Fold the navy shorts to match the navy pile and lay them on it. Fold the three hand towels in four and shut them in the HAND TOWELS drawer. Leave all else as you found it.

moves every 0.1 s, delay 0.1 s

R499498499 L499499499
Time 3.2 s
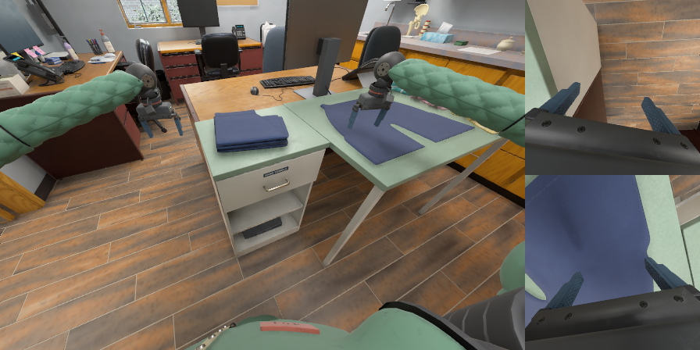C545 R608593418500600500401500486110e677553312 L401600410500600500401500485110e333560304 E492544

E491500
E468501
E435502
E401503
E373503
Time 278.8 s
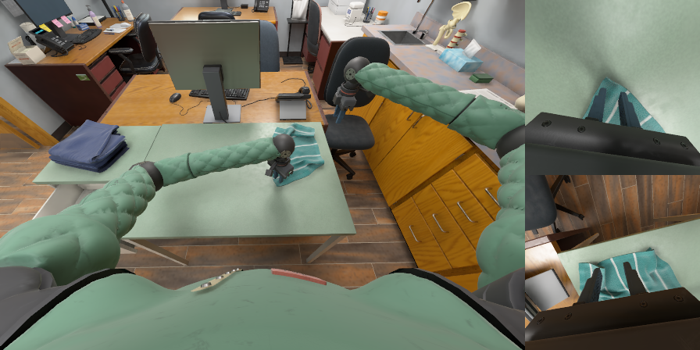C555 R590632425500600500501500400039e663572321 L520670363499600499435500576034e398626335 E500554

hold
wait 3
R496503504500501500500 L499488500501502500500e502492506
R493508510500503500500 L499477501501505500500
R489513516500504500500 L500467503501509499500
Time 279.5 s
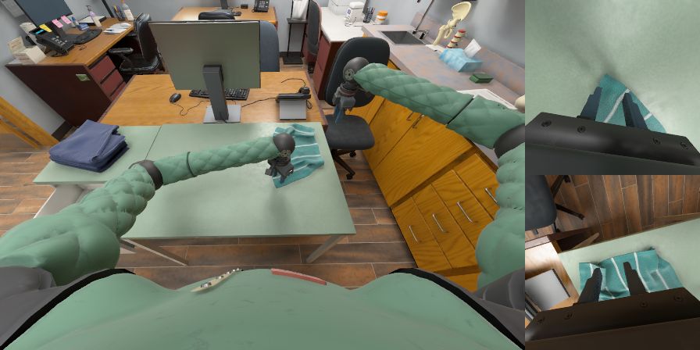C555 R589633426500600500500500400039e662572321 L520667364499600500436500577038e398626336 E500554

R488515520500505500500 L500465505501511499500
R488515520500505500500 L500466511501512500500
R490512517501504500500 L500474515500512500500
R492510514501504500500 L502480523500512500500
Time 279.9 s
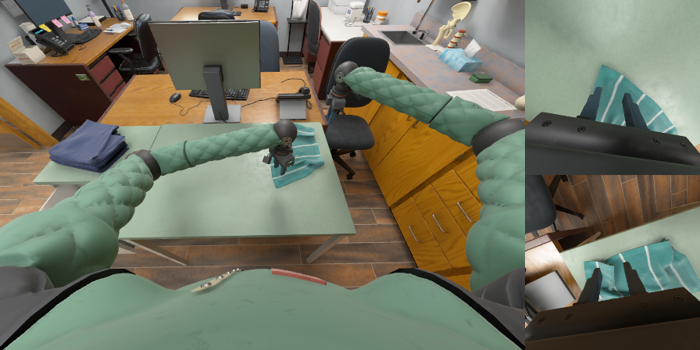C555 R585640434500600500493499400039e656576328 L520654367500600501449499586038e398618341 E500554

R492508512500504500500 L503483532500512500500
R493507511500503500500 L503486539500512500500
R493507510501503499500 L502487546500511500500
R493506509501503499500 L502489550500511500500
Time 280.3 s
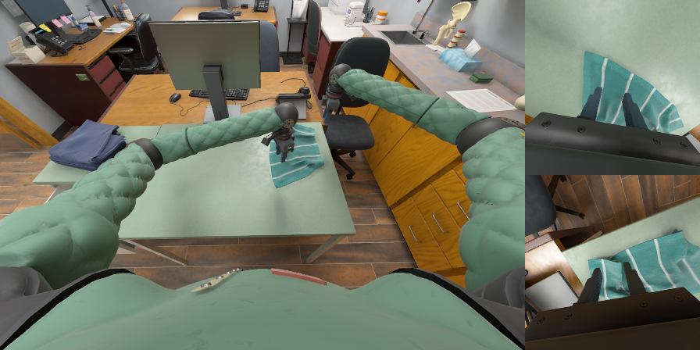C555 R582644440500600500488500401039e650578332 L522648382500600500465500594038e401610346 E500554

R494505509500503500500 L503490553501511500500
R495505508500503500500 L504492552501511500500e521479516
R494506508501503500500 L504493551501511500500
R494507508501503500500 L504494549501512499500
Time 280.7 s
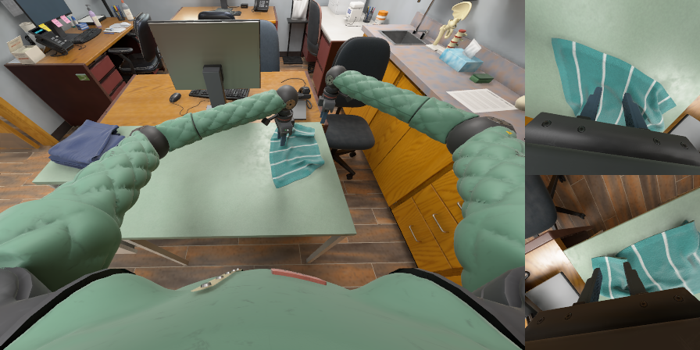C555 R580648443500600500484500401039e646580334 L523645404500600500480500598038e407602352 E500554

R494507509500504500500 L503498544500512499500
R493508509500504500500 L503502543500513500500
R493509509500503500500e479505514 L503507541501513500500
R495510508500503500500 L503511540501513500500
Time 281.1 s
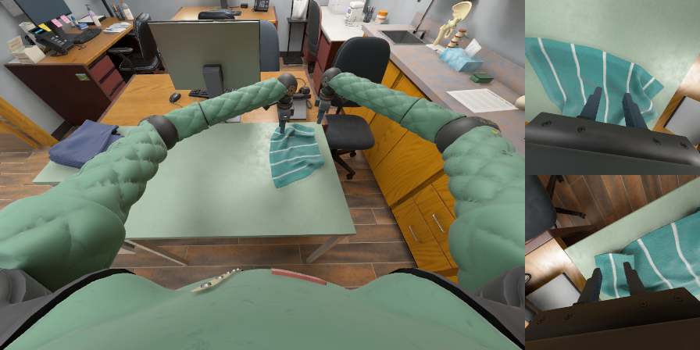C555 R578652448500600500479500402039e642582337 L525645423500600499499501600038e416595357 E500554

R494510509501503500500 L502514539501513500500
R494512508501503499500 L503518540501513500500
R495511508500503499500 L503520539501512500500
R494510507500503500500 L503521535501512500500
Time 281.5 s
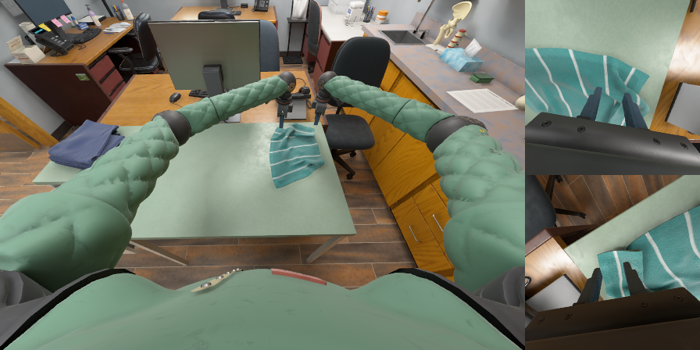C555 R576657452500600500474500403039e637584340 L527652440500600499517501598038e426593359 E500554

R495509506 L502520531501511500500
R497507504500502500500 L501516522501508500500
R497504503 L501511514502505500500
L500505506
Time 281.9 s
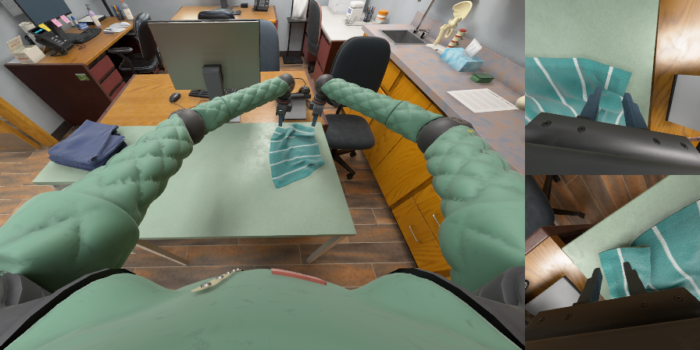C555 R574662454500600500471500404039e633586342 L528660452500600500531500595038e439592360 E500554

hold
hold
hold
L499499499
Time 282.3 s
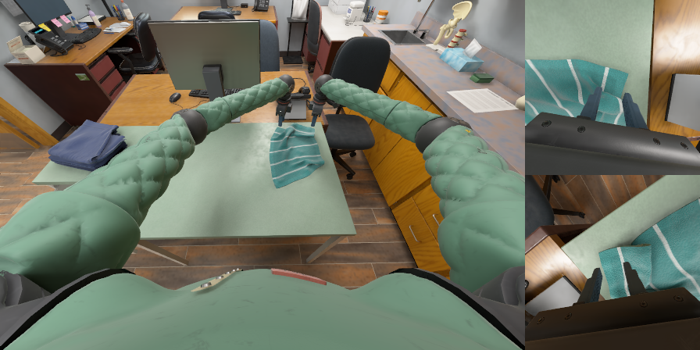C555 R574662455500600500471500404039e632586342 L528661454500600501532499595038e441592360 E500554

hold
R500498499
hold
hold
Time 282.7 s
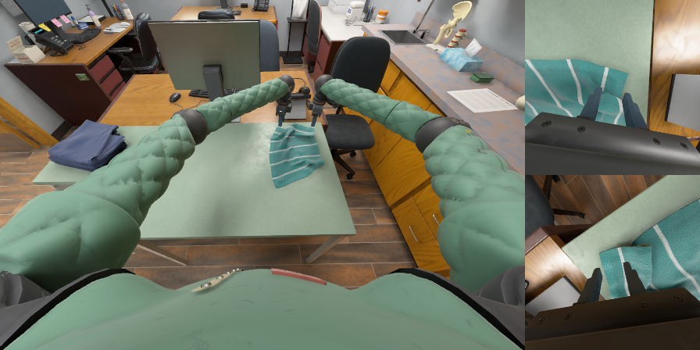C555 R574662455500600500471500404039e632586342 L528662454500600501532499595038e441592360 E500554

hold
R500503499501500500497 L499503499500501499500e518500501
R500508500501501500500 L498509500e519501500
R499515500 L497515501499501500500
R498517501500502500500 L496519502499502500500
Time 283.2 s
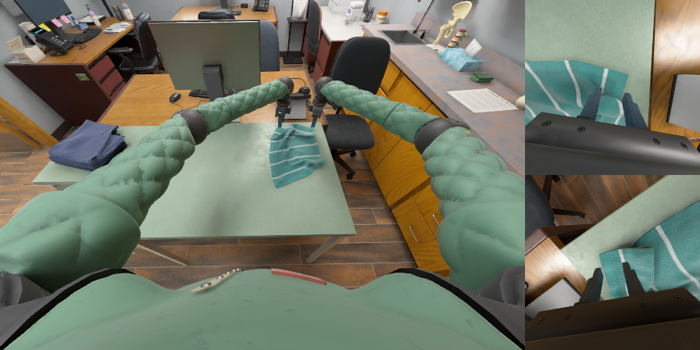C555 R574665455500600501470500404036e632587342 L528664454500600501533499594038e441592360 E500554

R498520501 L496521502
R499517501500502500500 L496518501500501500500
R498513499 L497513500500501500500
R499508499 L497509500
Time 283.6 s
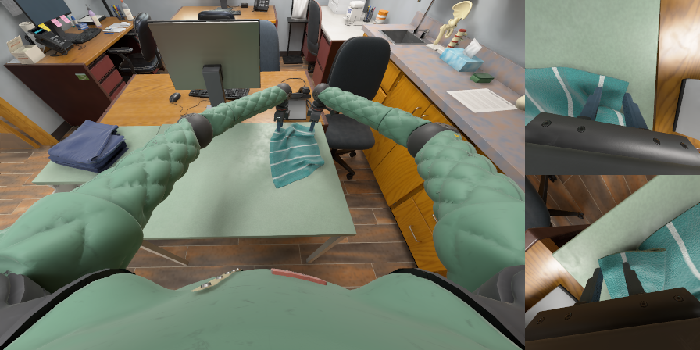C555 R574673456500600500468500405036e629591342 L526673455500600499535501594038e445595359 E500554

L498503499
R500500499
hold
hold
L499499499
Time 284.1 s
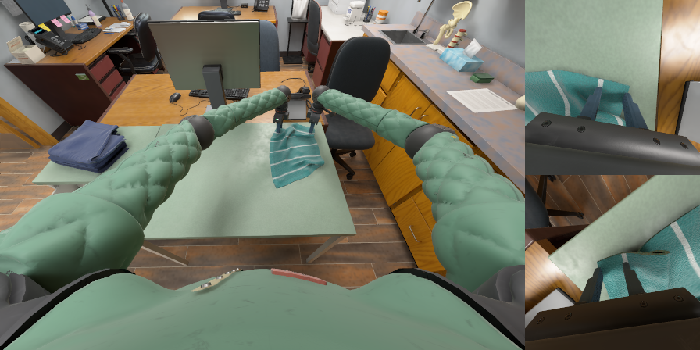C555 R574675456500600500468500405036e628592342 L526675456500600499535501594038e446596358 E500554

R499500499 L499500499
R499501499 L499501498
R499502499 L499501498
R499501499 L499501498500501500497
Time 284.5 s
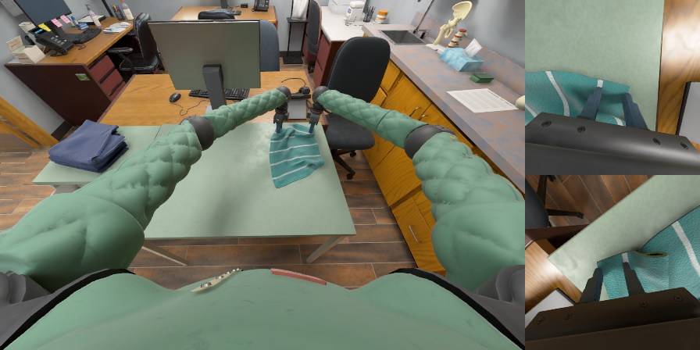C555 R574676456500600500468500405036e628593342 L526676456500600499535501594038e446597358 E500554

R499501499 L499501498
R499501499
R499501499 L499501499
R499502499500500500490 L499501499500500499492
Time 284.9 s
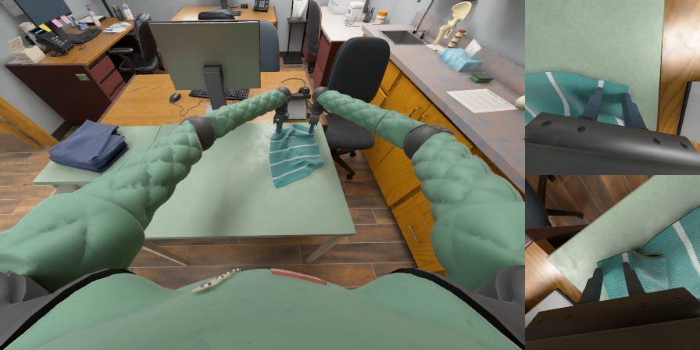C555 R574676456500600500468500405036e627593343 L526677456500600499536501593035e447597359 E500554

R499501499500500500490
R499501499500500499490
hold
R499501498500500500493 L499501499500500500493
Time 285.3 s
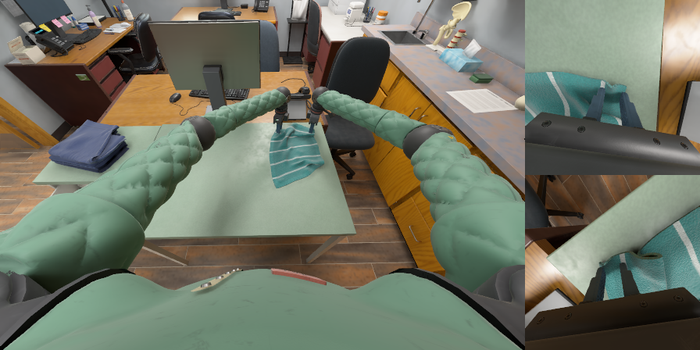C555 R574676456500600500468500405026e627593343 L526677456501600499536500593027e447597359 E500554

hold
hold
R499502499500500500504
hold
R499501499
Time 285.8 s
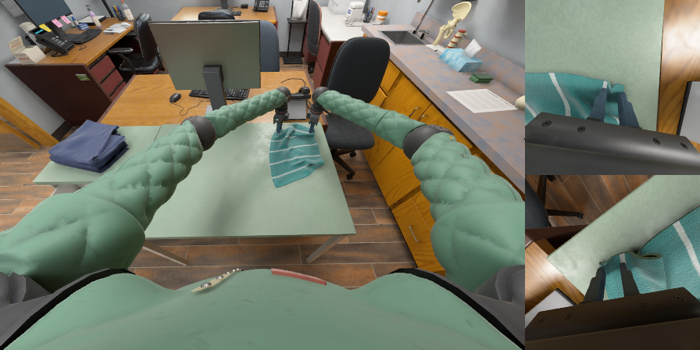C555 R574677456500600500468500405026e627593343 L526677456501600499536501593021e447597359 E500554

hold
hold
hold
hold
R499501498501500500490 L499500498501500500492
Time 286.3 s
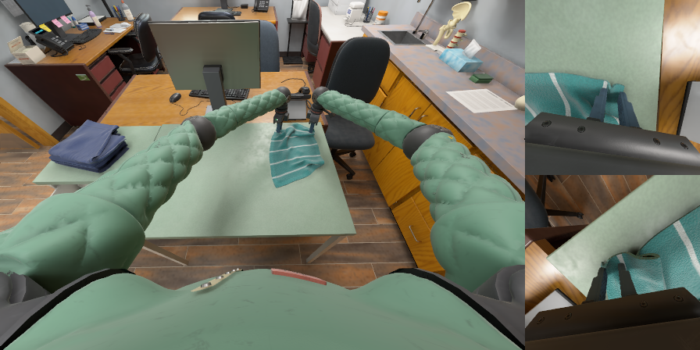C555 R574676457500600500468500405021e627593343 L526677456501600499536501593021e447597359 E500554

hold
L499501498
hold
R499501499500500499493 L499501499500500500495
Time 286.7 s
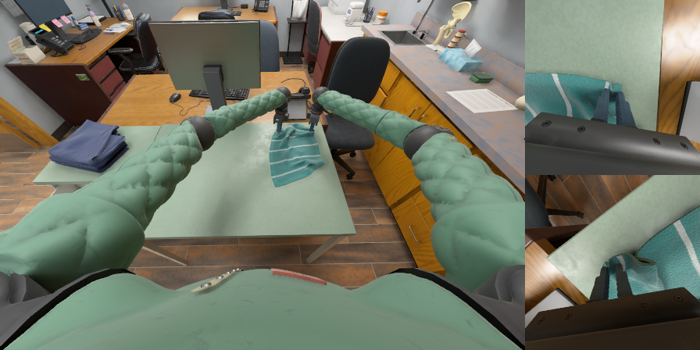C555 R574676456500600501468501405013e627593343 L526677456500600500536500593013e447597359 E500554

R499501499500500499494
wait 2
R499502498500500500495
hold
R499501498
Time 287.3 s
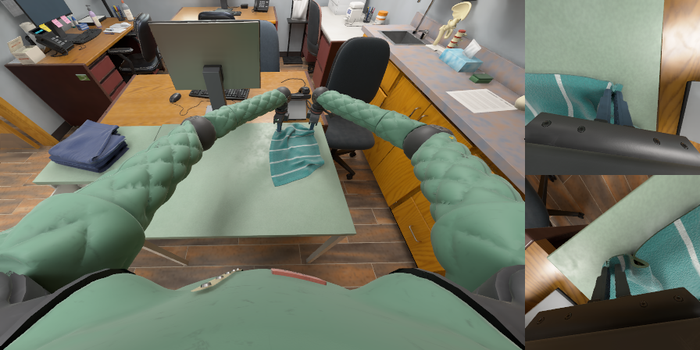C555 R574676457500600501468501405010e627593343 L526677456500600500536500593007e447597359 E500554

L499500498
hold
L499501499500500500495
hold
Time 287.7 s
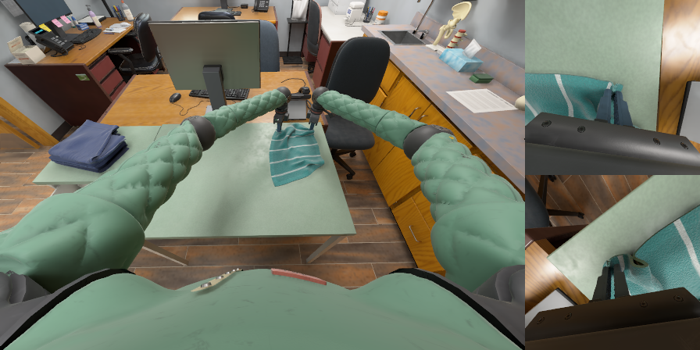C555 R574676456500600501468501405007e627593343 L526677456500600500536500593007e447597359 E500554

hold
hold
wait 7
R500496498500499500500 L498496497500499500500
R500490496499498500500 L497490496500498500500
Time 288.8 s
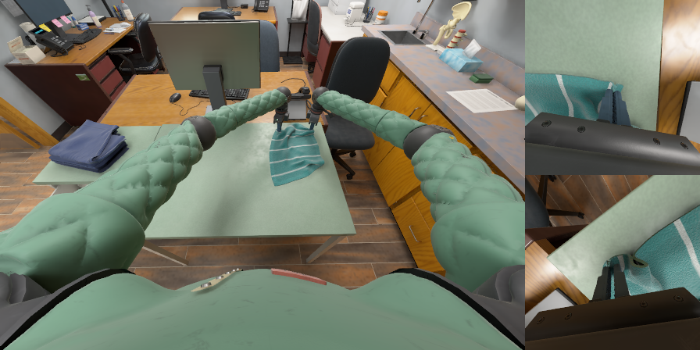C555 R574676456500600501468501405007e627593343 L526677456500600499536501593003e447597359 E500554

R500482495499497500500 L496481495500496499500
R500476494500496500500 L496474494500495499500
R501470493500495500500 L495470493501495500500
R500468492500495500500 L494468492500495500500
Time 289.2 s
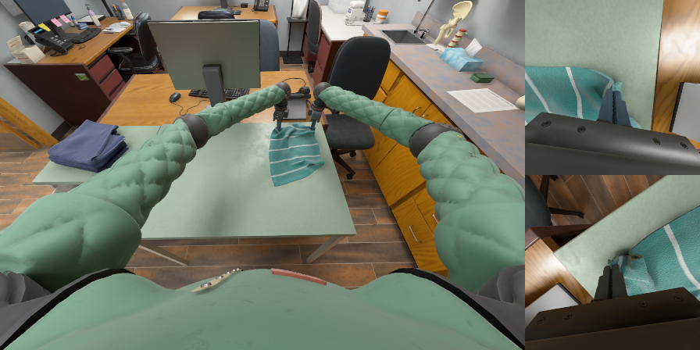C555 R575669454500600500473500404003e630591341 L525669454501600500530500595003e441596358 E500554

R500469492499495500500 L494469491500494500500
R500470492499494500500 L493470491500493500500
R500470492500494500500e501489504 L494470491500493500500e497490503
R501470492500494500500 L493470491499494500500e498489504
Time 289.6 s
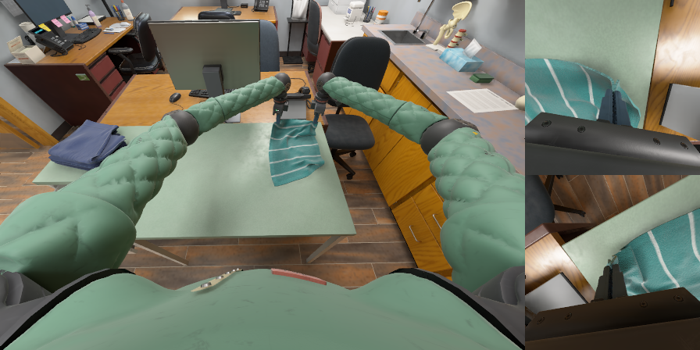C555 R575657451500600499480499402003e635586340 L523657451500600501522499598003e434593360 E500554

R501469491500495500500 L493470490499494500500
R499470490500495500500 L491471489500493500500
R500470490500494500500 L491470489500493500500
R500471490500494500500 L491471489500493500500
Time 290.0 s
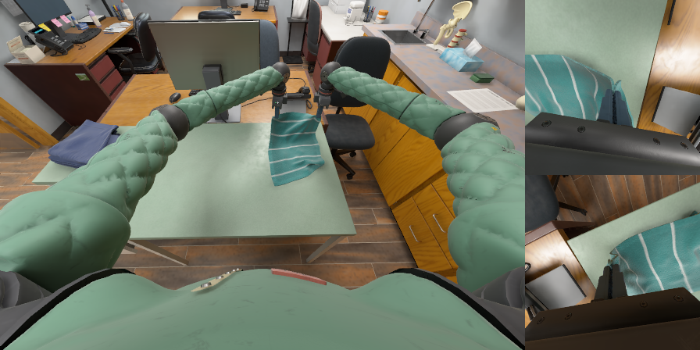C555 R576645448500600500488500401003e640580339 L520645447500600501513499599003e426589360 E500554

R500473491500495500500 L491474489500494500500
R499477492500496500500 L492478490499495499500
R499482493499497500500 L494483492499496499500
R499487494499497500500 L495487494500497500500
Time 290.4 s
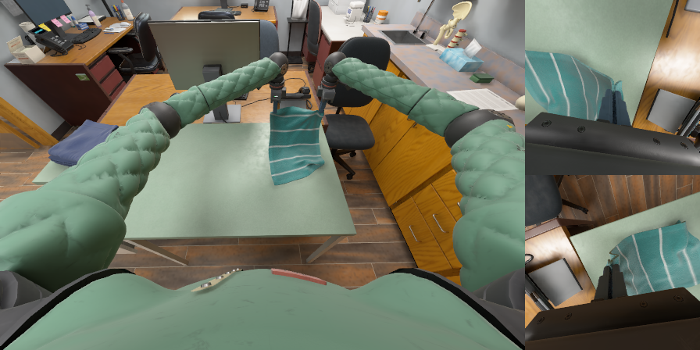C555 R576635445500600500495500400003e644577337 L517635444501600500505500600003e420586360 E500554

R499493497
hold
hold
R499498498 L499498499
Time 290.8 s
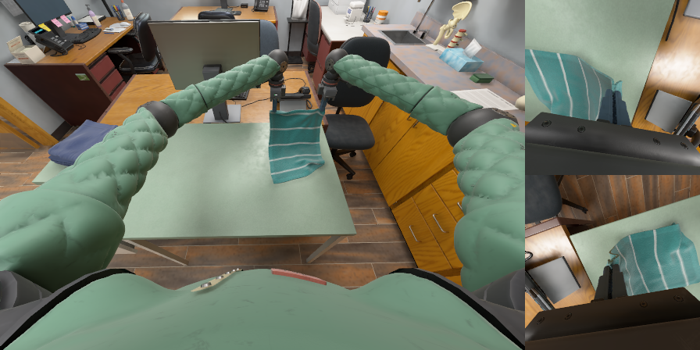C555 R576633444500600499497499400003e645575337 L516633443500600500503500600003e419586360 E500554

L499498499500499500500
hold
R499498499
hold
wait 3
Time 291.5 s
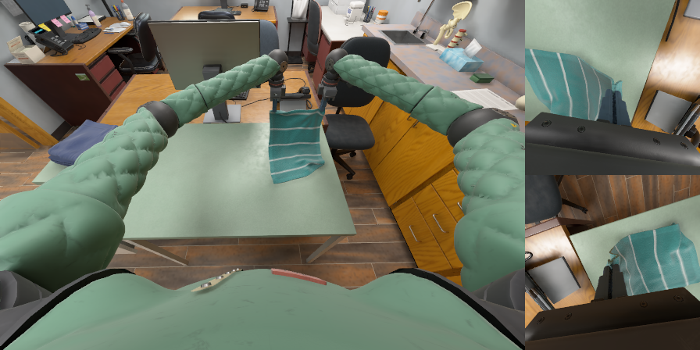C555 R576633444500600499497499400003e645575337 L516633443500600500503500600003e419585360 E500554

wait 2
R499492497e494497505 L499492498
R499484496 L499484498
R499475495 L499475497e508488505
R499470494501499500500 L498471497e507486505
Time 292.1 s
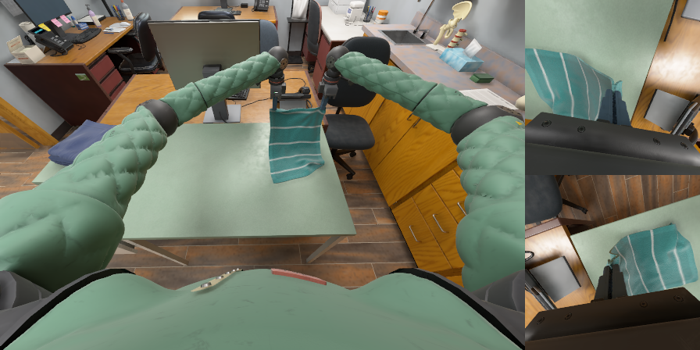C555 R576629443500600499497499400003e645573336 L516629442500600500503500600003e418584360 E500554

R499465494 L498465497500499500500e507484505
R499464493 L497464497
R497464494 L497463498
R498463496500499500500 L497463498499499500500
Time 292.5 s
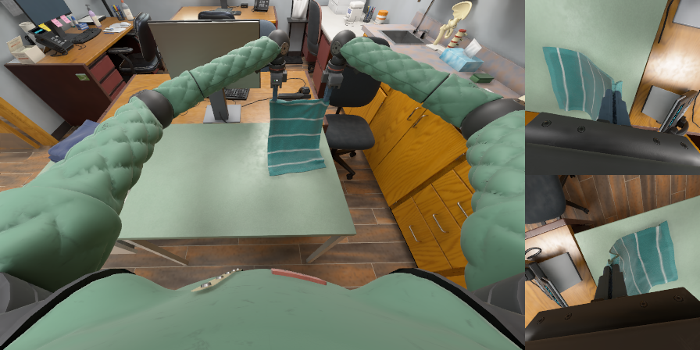C555 R576616441500600500498500400003e648568336 L516616442500600500502500600003e417578362 E500554

R497463497 L497464497
R498461497 L497462498500499500500
R497462497e492484509 L496462497
R497460498 L496460497e508478505
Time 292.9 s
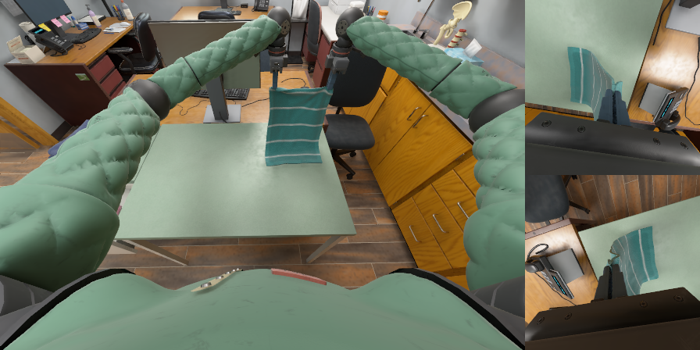C555 R575601440500600500498500400003e648563336 L515601441500600500501500600003e417571363 E500554

R496458499500499500500 L496458498500499500500e505466505
R496458499 L496458498e505461505
R495459499 L494460498e502460503
R494461499500499500500 L494462498500499500500
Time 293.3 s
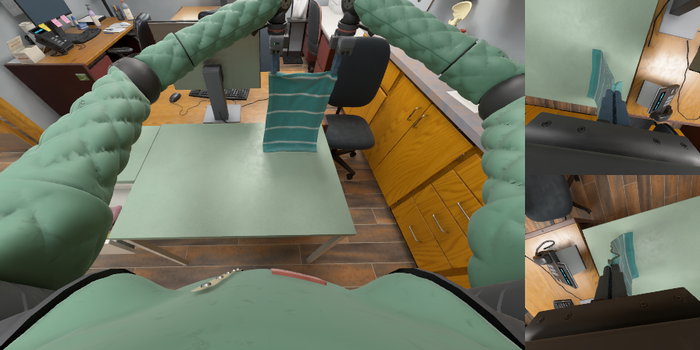C555 R574584440500600500499500400003e647555338 L514584441500600500500500600003e415558365 E500554

R493466499 L493466498e506475502
R493471500e489494509 L492471498e504475501
R489475501e486480511 L488474499e498473498
R483479501500499499500e483479512 L482479499500499500500e496483498
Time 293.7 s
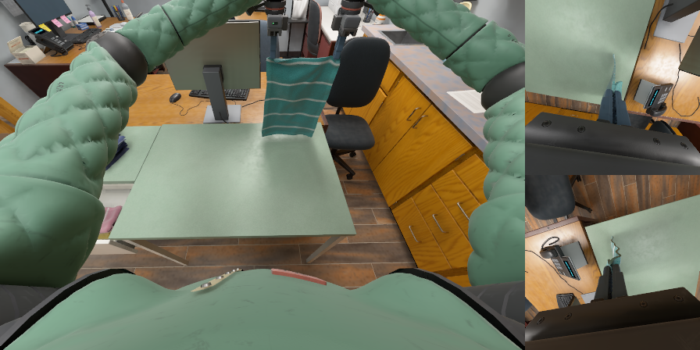C555 R572572441499600500500500400003e645548340 L511571441500600500499500600003e413545365 E500554

R474479502e477486515 L474480500e491489497
R467483502500499500500e473495518 L467484500
R462485503500499500500e469495520 L461485502500499500500
R460487503e468488519 L459488502e481492494
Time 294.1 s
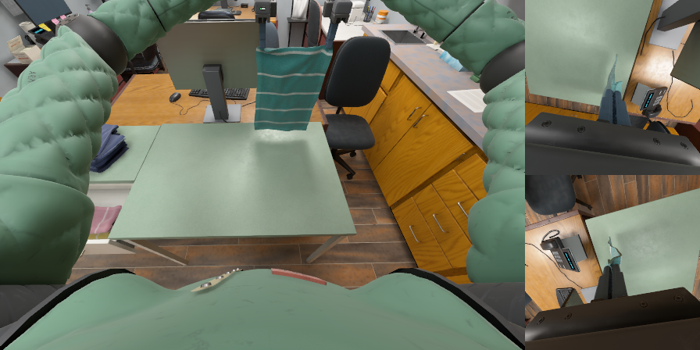C555 R561564442500600500501500400003e639541344 L500564441500600500499500600003e405537362 E500554

R460492501e469484518 L460492501500499500500e479487492
R462493500e470488517 L462493499e479490491
R464497500e469497517 L463496498e482500493
R465498500e468502517 L465498500e486506495
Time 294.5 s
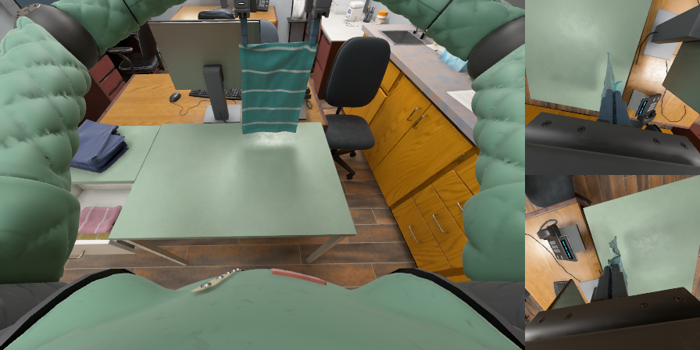C555 R546561443500600500502500400003e630535350 L484562442500600500498500600003e394533358 E500554

R464499501e467502517 L464499501e485506494
R464499500e467502516 L465500500
R464500499e466502516 L464500499
R464499499 L463500499
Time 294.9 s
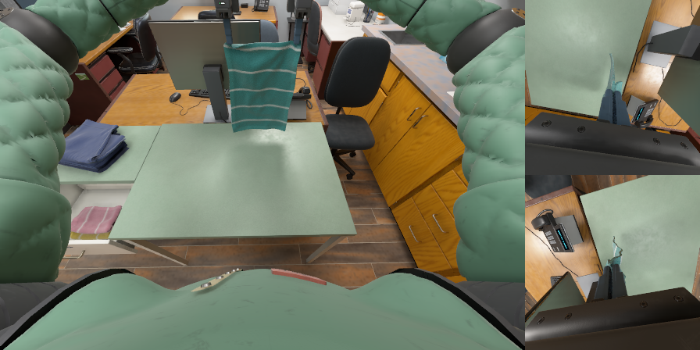C555 R531562444500600500502500400003e620533354 L469562442500600500498500600003e384533354 E500554

R467498498 L468499498
R471499498 L472499498
R480500498 L479500498
R487500499 L487500499
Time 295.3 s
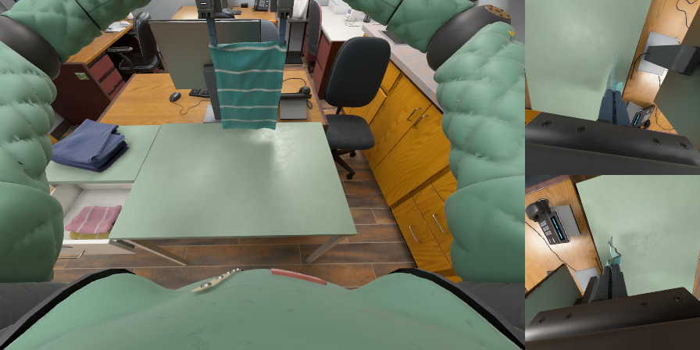C555 R518562444500600500502500400003e611533359 L457562442500600500498500600003e376535349 E500554

R495500499 L495499499
hold
hold
R501498498 L501498498
